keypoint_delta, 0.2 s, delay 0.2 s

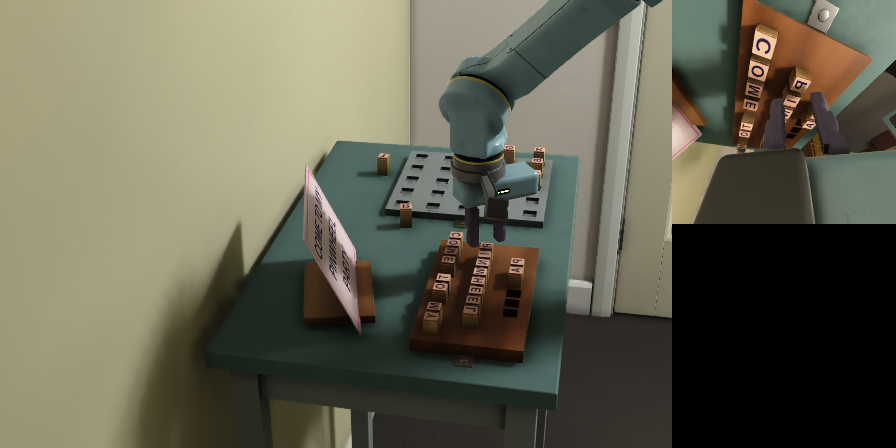R 162 634 1161, 1 100 0, 95 -1 32, 27. Camera 1516, -2 47 89, 100 4 0

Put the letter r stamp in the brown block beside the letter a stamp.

R453500577512499479484500520
